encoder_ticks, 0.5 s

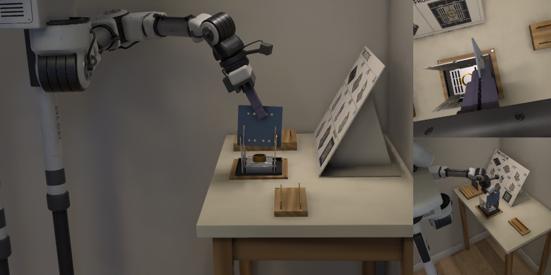R joints -97 98 83 130 -84 -71 136, 646 195 159, 42 5 -91, 12 -99 1, 2. Torso joints 620. Base. Camera 893 -1410 495, -23 95 -24, 97 22 -5
949,3167,2996,3528,1094,1243,3596,2,620,0,0,2048

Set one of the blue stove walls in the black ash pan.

970,3165,3033,3509,1098,1245,3598,0,620,0,0,2048
